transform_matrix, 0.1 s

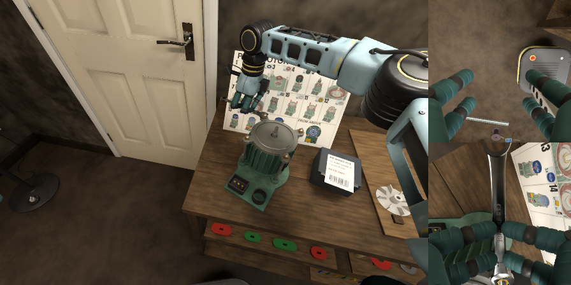R 595 -170 168, 0 0 -100, 73 -68 0, 3, tips 19 -10 109, 19 9 109, -19 11 109, -19 -10 109. L 303 401 241, 0 0 -100, 0 -100 0, 56, tips 19 36 131, 19 -36 131, -19 -37 131, -19 36 131. Base. Head -7 49. Camera 130 -7 558, 65 -8 -75, -12 -99 0
right matrix: 0.684 0.729 -0.003 0.595 0.729 -0.684 0.001 -0.170 -0.001 -0.003 -1.000 0.168; gripper: 0.003; thumb: 0.019 -0.010 0.109; index: 0.019 0.009 0.109; middle: -0.019 0.011 0.109; ring: -0.019 -0.010 0.109
left matrix: 1.000 0.003 0.004 0.303 0.003 -1.000 -0.004 0.401 0.004 0.004 -1.000 0.241; gripper: 0.056; thumb: 0.019 0.036 0.131; index: 0.019 -0.036 0.131; middle: -0.019 -0.037 0.131; ring: -0.019 0.036 0.131
base: 0.000 0.000 0.000
head: -0.122 0.850

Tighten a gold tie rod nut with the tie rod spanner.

right matrix: 0.711 0.703 -0.001 0.597 0.703 -0.711 0.000 -0.173 -0.001 -0.001 -1.000 0.169; gripper: 0.000; thumb: 0.019 -0.004 0.105; index: 0.018 0.000 0.100; middle: -0.020 -0.001 0.100; ring: -0.020 0.001 0.100
left matrix: 1.000 0.003 0.003 0.303 0.003 -1.000 -0.003 0.401 0.003 0.003 -1.000 0.241; index: 0.019 -0.037 0.131
head: -0.124 0.850
